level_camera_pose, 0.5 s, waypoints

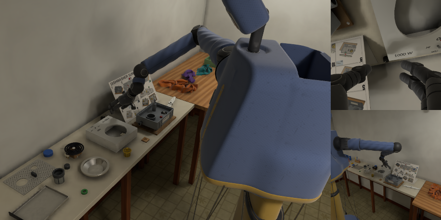R -232 955 1587, -48 79 37, -71 -11 -69, 64, tips 0 -44 177, 15 42 178, -15 43 179. Base. Camera 1108, 4 51 86, 100 -8 0
R442739647452579537429489431064t500500500i500500500m500500500 B500500500

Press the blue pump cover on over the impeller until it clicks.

R405743613441577525446485417064
